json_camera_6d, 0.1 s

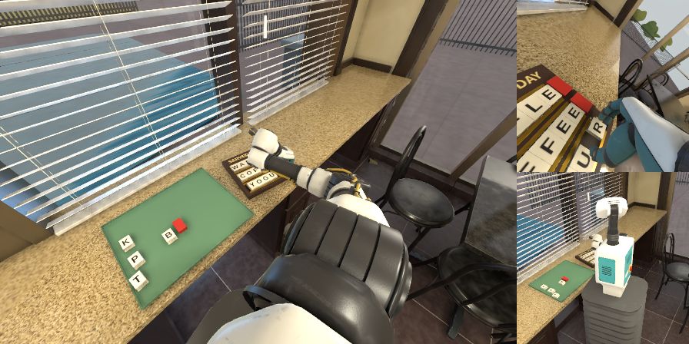R 97 -26 878, -1 69 72, 81 -42 41, 48, tips 15 15 124, 24 78 125, 6 79 126, -10 40 66, -22 39 60. Base. Head -56 46. Camera 676, 0 -69 -72
{"arm": {"position": [0.097, -0.026, 0.878], "rotation": [-0.588, -0.589, 0.554, 0.809, -0.421, 0.410], "gripper": 0.048, "thumb": [0.015, 0.015, 0.124], "index": [0.024, 0.078, 0.125], "middle": [0.006, 0.079, 0.126], "ring": [-0.010, 0.040, 0.066], "little": [-0.022, 0.039, 0.060]}, "base": [0.000, 0.000, 0.000], "head": [-0.978, 0.800]}

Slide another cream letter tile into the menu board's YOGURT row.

{"arm": {"position": [0.064, -0.012, 0.864], "rotation": [-0.693, -0.523, 0.496, 0.721, -0.499, 0.481], "gripper": 0.049, "thumb": [0.015, 0.015, 0.124], "index": [0.024, 0.078, 0.125], "middle": [0.006, 0.079, 0.125], "ring": [-0.010, 0.040, 0.066], "little": [-0.021, 0.039, 0.060]}, "base": [0.000, 0.000, 0.000], "head": [-0.975, 0.800]}
